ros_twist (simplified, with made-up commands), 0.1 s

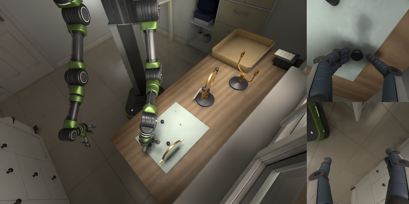R 647 -213 -10, 0 0 -100, 100 0 0, 126, tips 0 -75 146, 12 74 147, -12 74 147. L 688 224 30, 0 0 -100, 95 -31 0, 40, tips 0 29 145, 12 -28 147, -12 -28 146. Base. Camera 948 405 946, -53 -17 -83, -11 98 -13

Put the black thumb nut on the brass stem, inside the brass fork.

right_twist: {linear: {x: 0.000, y: 0.000, z: 0.000}, angular: {x: 0.00, y: 0.00, z: 0.00}}
right_gripper: {position: 0.126}
right_thumb: {thumb_x: 0.000, thumb_y: 0.000, thumb_z: 0.000}
right_index: {index_x: 0.000, index_y: 0.000, index_z: 0.000}
right_middle: {middle_x: 0.000, middle_y: 0.000, middle_z: 0.000}
left_twist: {linear: {x: -0.001, y: -0.002, z: -0.004}, angular: {x: 0.00, y: 0.00, z: 0.00}}
left_gripper: {position: 0.040}
left_thumb: {thumb_x: 0.000, thumb_y: 0.000, thumb_z: 0.000}
left_index: {index_x: 0.000, index_y: 0.000, index_z: 0.000}
left_middle: {middle_x: 0.000, middle_y: 0.000, middle_z: 0.000}
cmd_vel: {linear: {x: 0.000, y: 0.000}, angular: {z: 0.00}}
